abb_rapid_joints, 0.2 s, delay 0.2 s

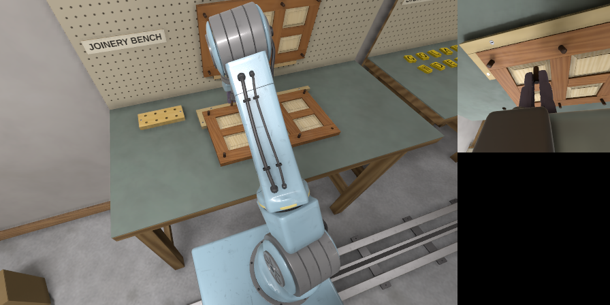R joints -8 43 -21 87 1 62 -36, 630 -51 82, -1 0 -100, 0 -100 0, 8. Torso joints 506. Base. Camera 10 161 634, 56 -19 -80, -31 -95 0
MoveAbsJ [-7.8,42.9,-20.9,87.4,0.9,62.4,-35.7], vmax, fine, tool0;
g_MoveTo 7.9;
Set_torso [505.6];
Set_base [0.0,0.0,0.0];

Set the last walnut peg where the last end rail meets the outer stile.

MoveAbsJ [1.8,38.2,-21.6,97.4,2.5,56.4,-46.1], vmax, fine, tool0;
g_MoveTo 0.0;
Set_base [0.0,-0.1,0.0];
